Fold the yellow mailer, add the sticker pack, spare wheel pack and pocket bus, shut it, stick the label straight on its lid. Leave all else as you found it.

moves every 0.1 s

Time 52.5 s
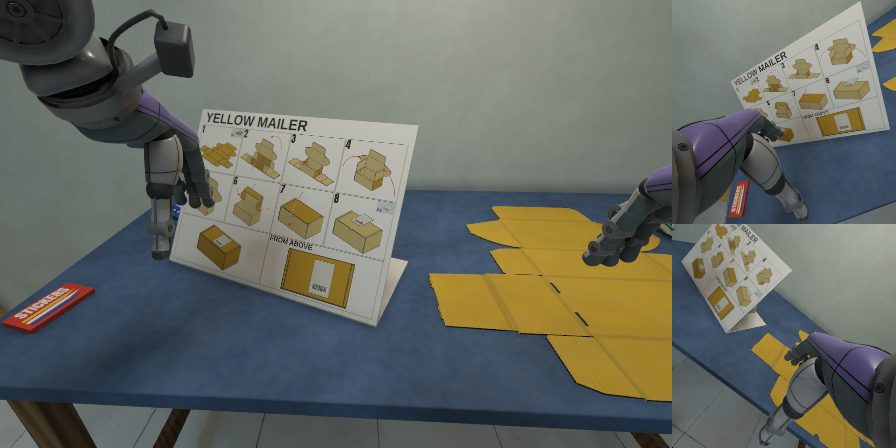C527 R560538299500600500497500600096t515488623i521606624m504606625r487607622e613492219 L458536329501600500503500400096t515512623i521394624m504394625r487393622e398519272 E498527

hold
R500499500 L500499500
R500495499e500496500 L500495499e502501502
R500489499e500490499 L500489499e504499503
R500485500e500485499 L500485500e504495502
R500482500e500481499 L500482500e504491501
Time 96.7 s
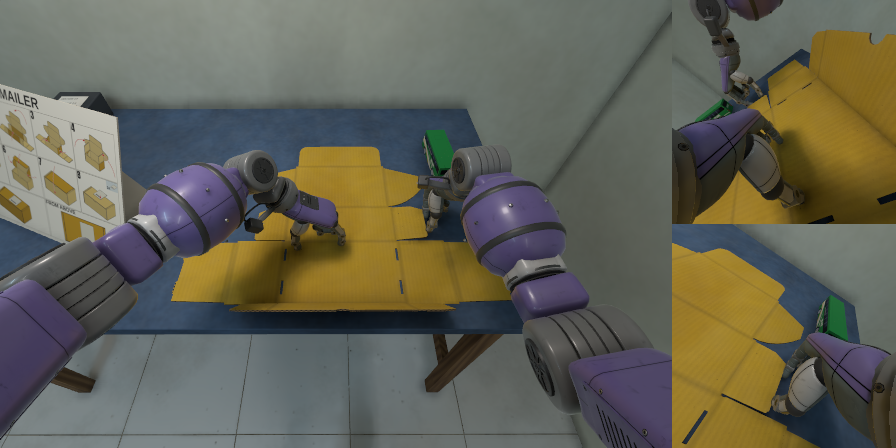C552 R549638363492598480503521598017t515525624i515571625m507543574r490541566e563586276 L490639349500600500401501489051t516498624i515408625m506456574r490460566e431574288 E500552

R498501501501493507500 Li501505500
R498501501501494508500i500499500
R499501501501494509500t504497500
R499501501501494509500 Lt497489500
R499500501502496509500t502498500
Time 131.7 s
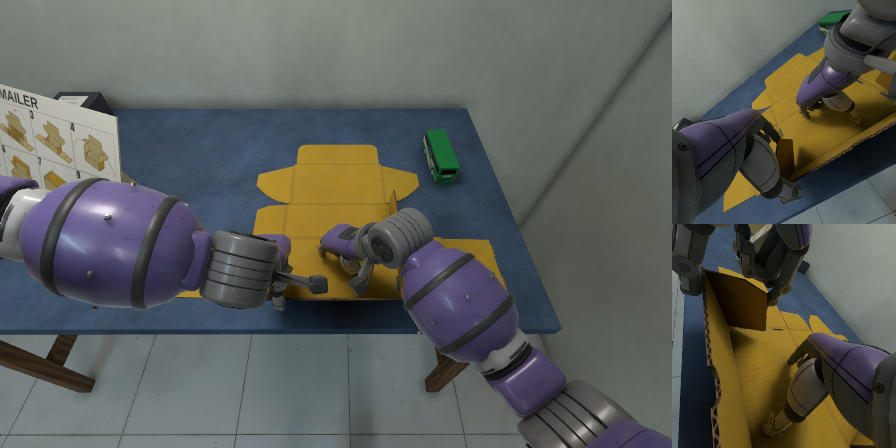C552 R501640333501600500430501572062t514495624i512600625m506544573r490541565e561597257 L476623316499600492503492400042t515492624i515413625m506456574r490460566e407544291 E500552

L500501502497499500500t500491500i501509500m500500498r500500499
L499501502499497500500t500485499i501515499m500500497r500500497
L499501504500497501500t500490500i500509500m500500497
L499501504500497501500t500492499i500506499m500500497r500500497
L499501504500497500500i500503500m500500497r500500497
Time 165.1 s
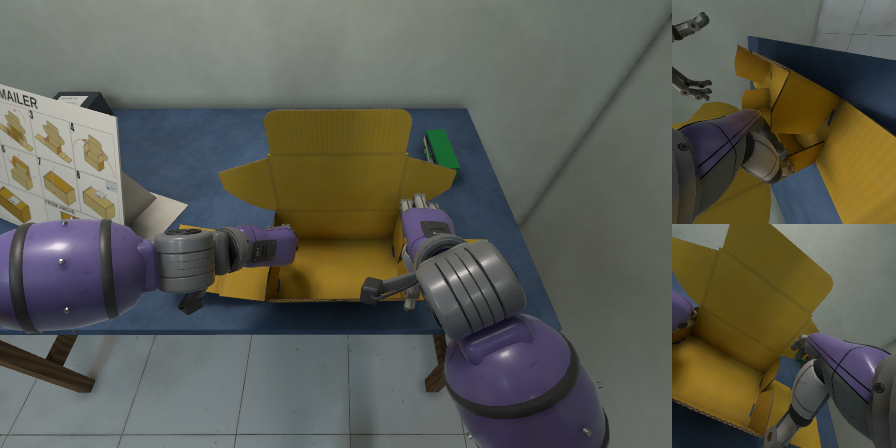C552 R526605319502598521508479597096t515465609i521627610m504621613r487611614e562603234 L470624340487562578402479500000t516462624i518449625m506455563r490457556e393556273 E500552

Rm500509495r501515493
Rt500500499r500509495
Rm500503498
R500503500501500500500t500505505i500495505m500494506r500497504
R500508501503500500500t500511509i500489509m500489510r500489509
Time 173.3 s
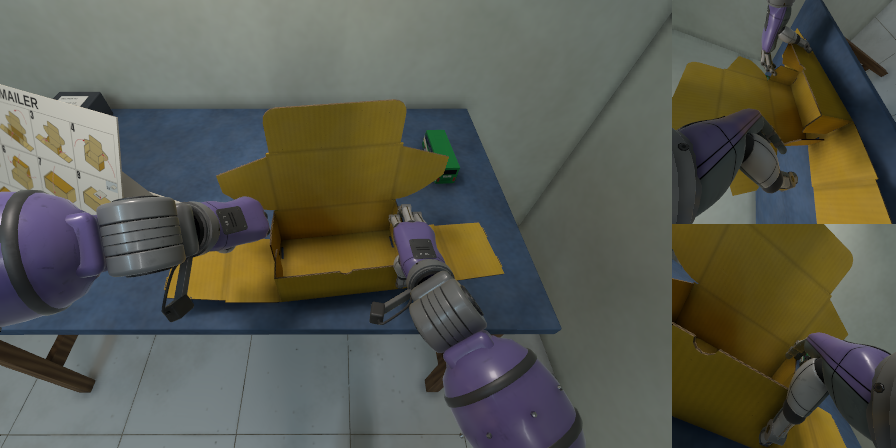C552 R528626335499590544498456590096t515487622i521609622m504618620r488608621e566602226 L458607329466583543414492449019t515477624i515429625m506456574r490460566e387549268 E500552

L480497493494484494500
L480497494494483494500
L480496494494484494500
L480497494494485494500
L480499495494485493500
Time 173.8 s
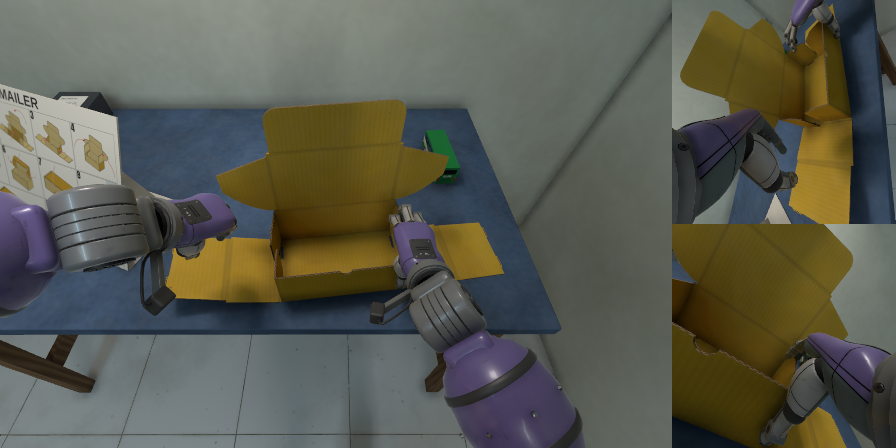C552 R528626335499590544498456590096t515487622i521609622m504618620r488608621e566602226 L447606324467591523433494426019t515477624i515429625m506456574r490460566e382546262 E500552

L481501496495486490500
Rt500502500 L482503497497487488500
L482503498497487488500
L482503498497487488500
Rt500502501 L481504498497487487500
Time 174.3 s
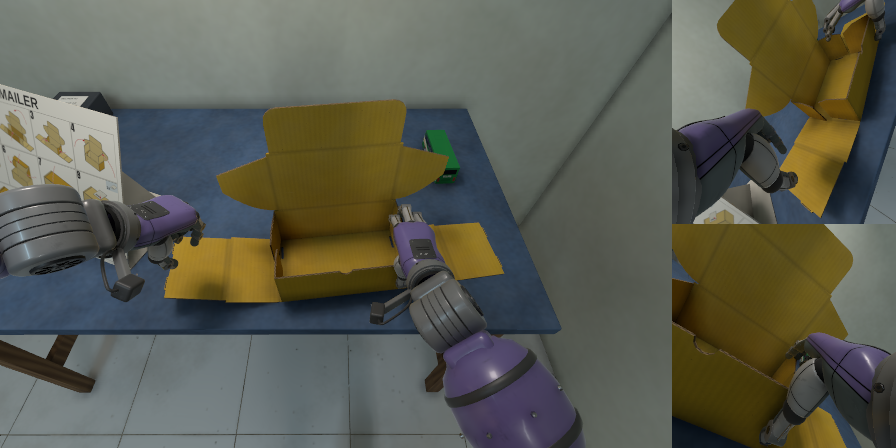C552 R528626335499590544498456590096t515487621i521609622m504618619r488608621e566602226 L437607322484598510453501412019t515477624i515429625m506456574r490460566e377541252 E500552

L481504497498487487500
L481504497498487487500
L481504497497487487500
L481504497497487487500
L482504497497488488500
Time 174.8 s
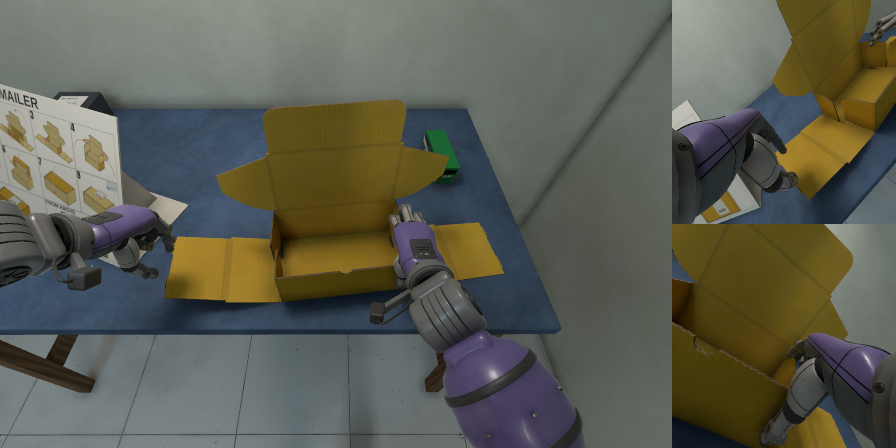C552 R528626335499590544498456590096t515487622i521609622m504618620r488608621e566602226 L428609320507600503477505403019t515477624i515429625m506456574r490460566e374536242 E500552

L482504497497488488500
L481505497498487487500
L481505497498487487500
L481505496497487488500
Rt500501500 L481504496497487488500
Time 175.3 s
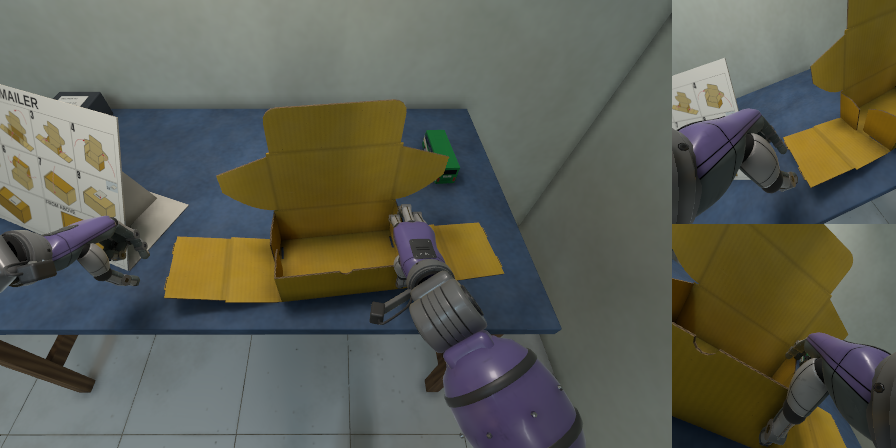C552 R528626335499590544498456590096t515487622i521609622m504618620r488608621e566602226 L419611318528596503500503400019t515477624i515429625m506456574r490460566e372531236 E500552

L484504496497488488500
L489503498498493492500
hold
Rt500502500
Rt500503501
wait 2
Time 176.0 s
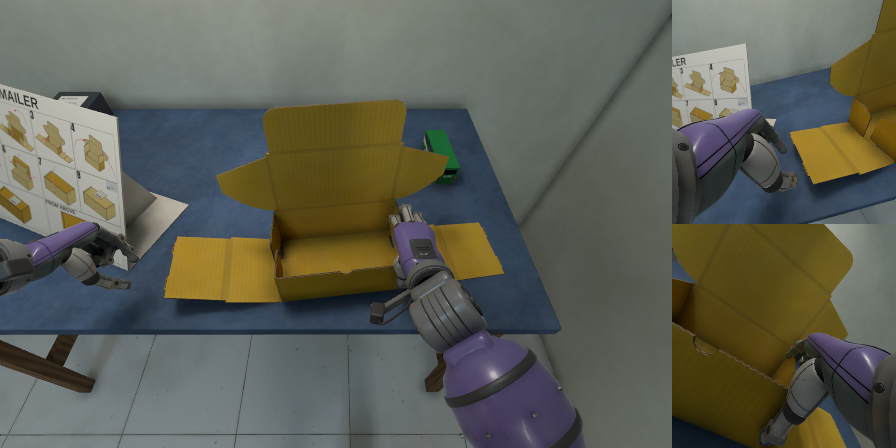C552 R528626335499590544498456590096t515487622i521609622m504618619r488608621e566602226 L415612317539592504511499401019t515477624i515429625m506456574r490460566e372529234 E500552

hold
L501500500
hold
hold
hold
L501520501
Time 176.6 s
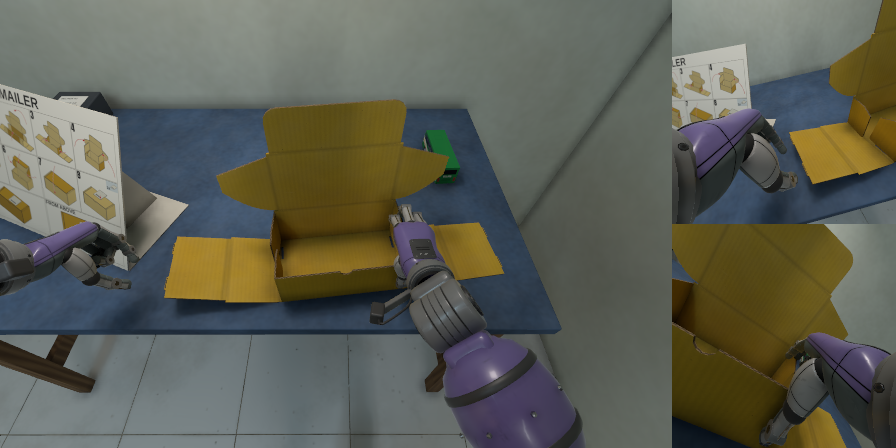C552 R528626335499590544498456590096t515487622i521609622m504618620r488608621e566602227 L415613317538592504511500401019t515477624i515429625m506456574r490460566e372529234 E500552

L503539503
L507541503
Rt500502500 L509533503
R500504500 L515516504e504514511
L520500504501499501500e502505508
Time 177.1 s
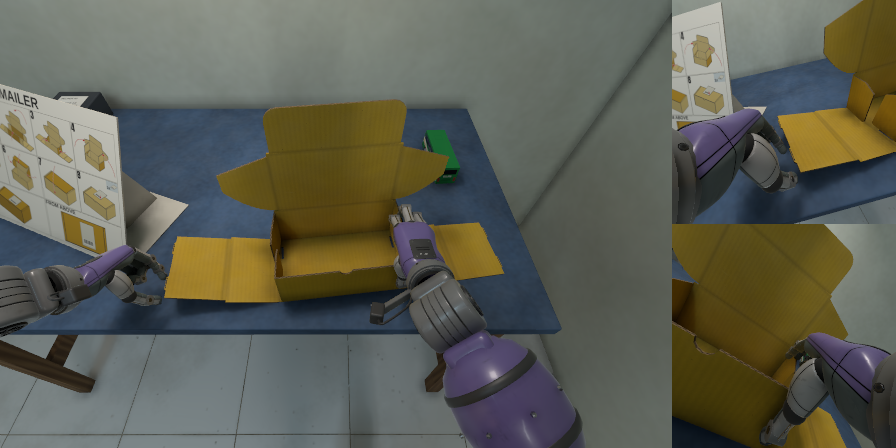C552 R528626335499590544498456590096t515488621i521609622m504618619r488608621e566602226 L421629319539592504511499401019t515477624i515429625m506456574r490460566e374540241 E500552

L522485503500499502500e500499503
L522476502499500503500e499496500
L523471503499501504500i500501500e500495503
L525472503500501504500
L528474502499501504500
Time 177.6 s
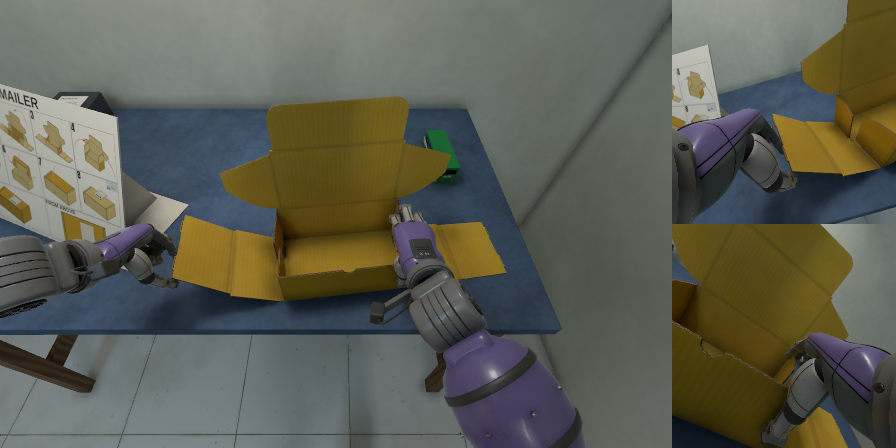C552 R528626335499590544498456590096t514488621i521609622m504619619r488608621e566602227 L433615320533594504512500401018t515476624i515430625m506456574r490460566e374539243 E500552

L530477501499500504500
L530478500499500506500
Rt501501501 L530480499499501507500
L532481498499501507500
L531483498499500506500i500501500
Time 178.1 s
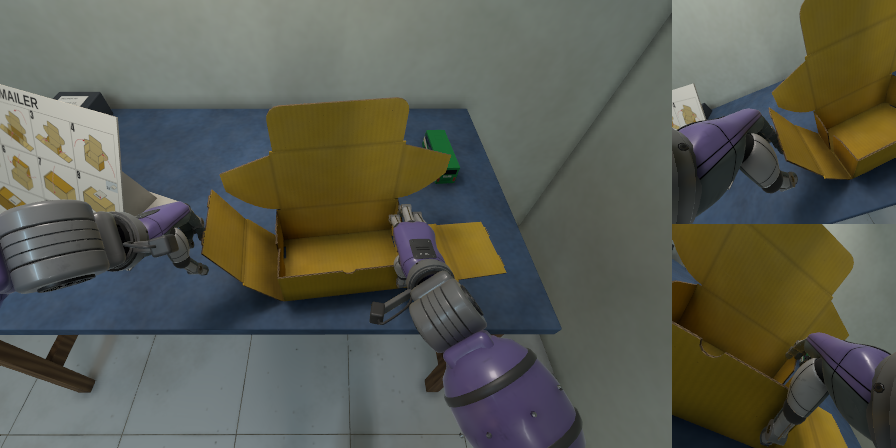C552 R528626335499590544498456590096t514488622i521609622m504619619r488608621e566602227 L449604319522598503511500401018t515476624i515430625m506456574r490460566e377543252 E500552

L519490499499500504500
L506497500i500502500
hold
hold
Li501500500
L502500500i500499500
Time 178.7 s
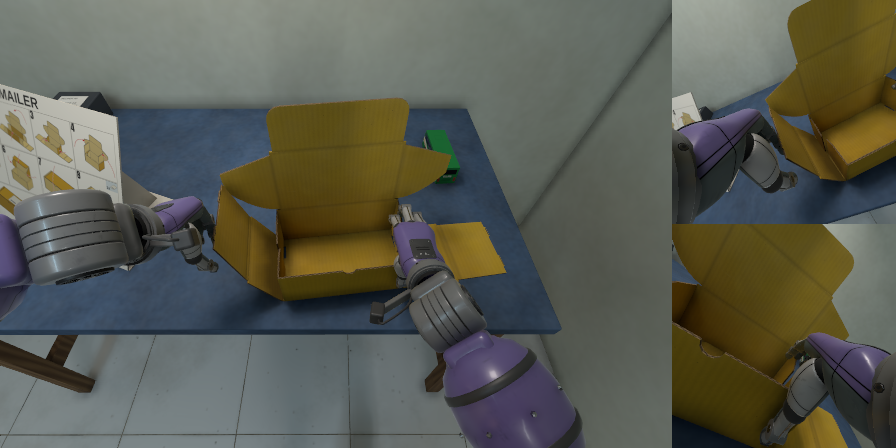C552 R528626335499590544498456590096t514487622i521609622m504618619r488608621e566602227 L452602319519598502511500401018t515477624i515431625m506456574r490460566e380546257 E500552

L513498500500500503500e508504516
L525496500499500506500
L531494500499500507500i500501500
Rt501501500 L531495500499500507500
L530497499499500506500
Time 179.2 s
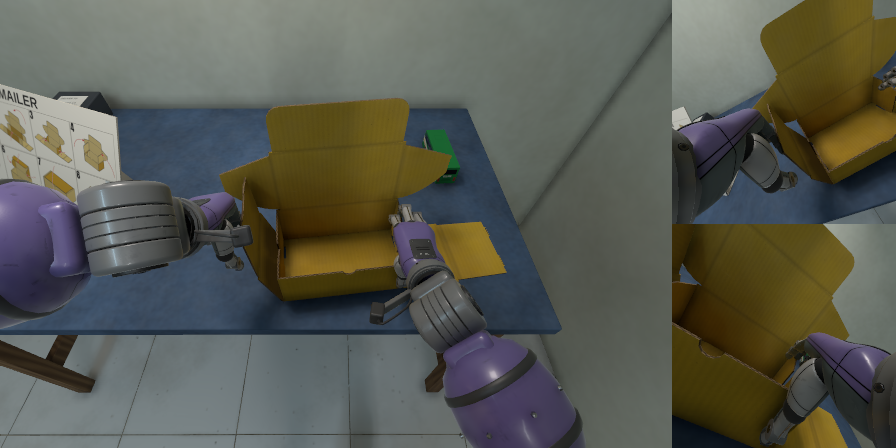C552 R528626334499590544498456590096t514487622i521609622m504618619r488608621e566602226 L464600318510599501512500401018t515477624i515430625m506456574r490460566e389551271 E500552

L530499499499500505500
Rt501502501 L530501498500501504500
L530503498500501503500e530510524
Rt501503501 L529506498499500503500e530509521
L528507499e530510517
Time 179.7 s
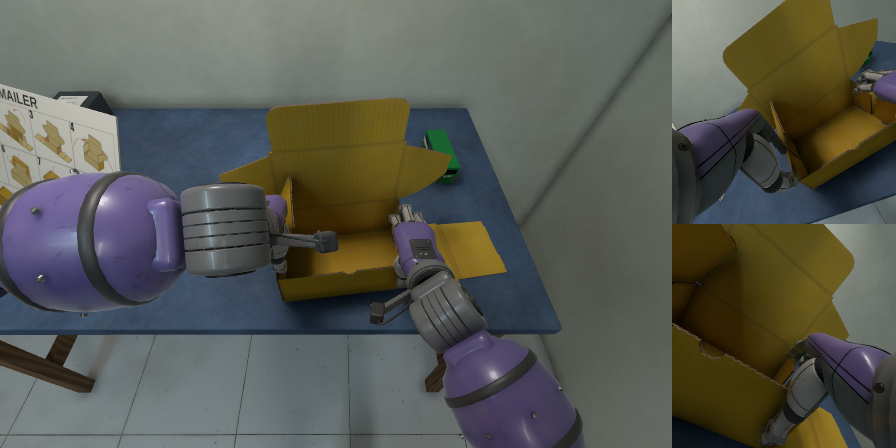C552 R528626335499590544498456590096t514487622i521609622m504618619r488608621e566602226 L480601317503600500511499401019t515477624i515430626m506456574r490460566e406558284 E500552

L528509498500500501500e529511514
L527511498500500501500e527511511
L517507499
hold
hold
